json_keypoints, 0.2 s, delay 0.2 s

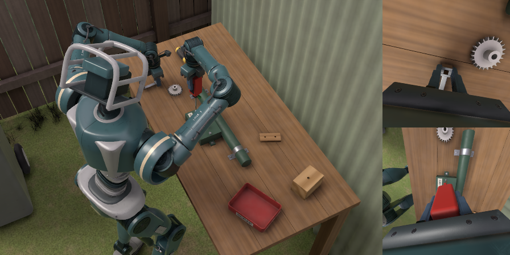R 467 20 227, 0 0 -100, 100 -7 0, 42. L 496 296 18, 7 -2 -100, -37 -93 0, 24. Base. Camera -491 -907 1678, 43 43 -80, 68 -73 -3
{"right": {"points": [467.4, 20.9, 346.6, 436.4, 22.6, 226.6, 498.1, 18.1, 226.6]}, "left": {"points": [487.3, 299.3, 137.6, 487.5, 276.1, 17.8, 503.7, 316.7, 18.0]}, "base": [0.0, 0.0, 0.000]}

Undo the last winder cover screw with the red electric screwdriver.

{"right": {"points": [466.2, 20.0, 342.3, 440.2, 21.4, 222.3, 491.9, 17.6, 222.3]}, "left": {"points": [487.3, 299.2, 137.6, 491.7, 287.2, 17.8, 499.1, 305.8, 17.9]}, "base": [-0.1, 0.1, 0.000]}
